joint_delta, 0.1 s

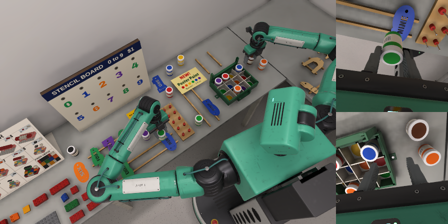R joints 91 57 -91 104 -90 89 -138, 575 -319 120, 0 0 -100, 8 -100 0, 56. L joints 73 71 -66 129 104 -105 72, 380 320 151, -25 -5 -97, 21 -98 -1, 41. Torso joints 569. Base. Camera -45 404 1221, 43 -13 -89, -42 -90 -7

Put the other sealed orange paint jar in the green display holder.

R496557497503496495491499 L514410485486496510589494 B500500500
